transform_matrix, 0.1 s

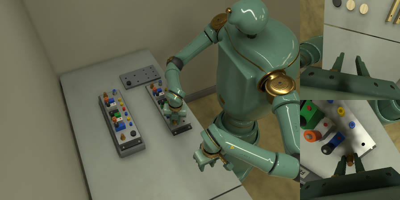R 434 37 853, 0 0 -100, -92 40 0, 24. L 424 367 982, 0 0 -100, 99 11 0, 36. Camera 722 759 1920, -15 -64 -75, -96 28 -5
right matrix: -0.396 -0.918 0.001 0.434 -0.918 0.396 0.001 0.037 -0.001 0.000 -1.000 0.853; gripper: 0.024
left matrix: -0.113 0.994 0.000 0.424 0.994 0.113 0.001 0.367 0.001 0.000 -1.000 0.982; gripper: 0.036

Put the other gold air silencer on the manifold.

right matrix: -0.396 -0.918 0.001 0.434 -0.918 0.396 0.001 0.037 -0.002 -0.001 -1.000 0.851; gripper: 0.000
